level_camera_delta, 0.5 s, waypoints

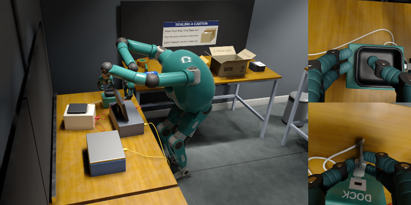R -161 1000 1875, -19 98 -1, 47 9 -88, 11, tips 0 -15 144, 12 12 146, -12 14 146. L -308 905 1831, -15 84 51, 96 0 28, 22, tips 0 20 145, 12 -19 147, -12 -19 147. Base. Camera 1050, 2 48 87, 100 -4 0

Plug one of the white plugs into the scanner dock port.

R496499496500501498489t500510496i500492497m500491497 L502512498500500501501t500500500i500500500m500500500
